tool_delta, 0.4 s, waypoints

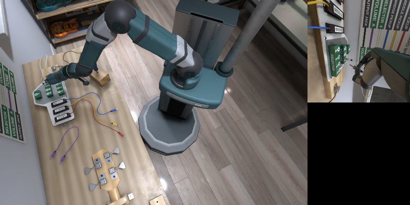R -506 797 519, -60 60 53, -74 -18 -64, 0, tips 18 35 106, 19 54 108, 7 45 63. Base. Camera 1712, 3 90 43, 100 -3 0

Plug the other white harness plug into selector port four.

R488503520498476481501t501510495i502491494m500500500 B500500500
